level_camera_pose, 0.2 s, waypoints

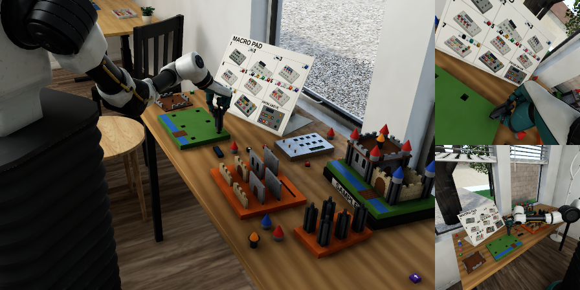R 5 628 1316, 1 100 2, 90 -2 44, 7, tips 16 32 124, 15 63 125, 6 44 63, -10 43 57, -22 42 51. Base. Camera 728, 0 50 87, 100 0 0
R501657579501600502590498544007t500500500i500500500m500500500r500500500l500500500 B500500500

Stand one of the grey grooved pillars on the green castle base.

R501659579501600502590498545000t500507498i501493498r500500499l501499500 B499500501
